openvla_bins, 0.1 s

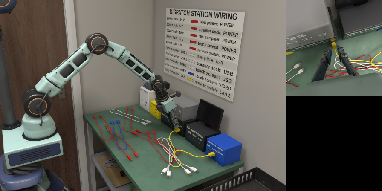R 170 158 1422, 36 78 50, 48 31 -82, 23. Base. Camera 730, 1 -94 -35

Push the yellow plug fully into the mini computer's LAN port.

130 133 132 128 128 128 43 128 128 128
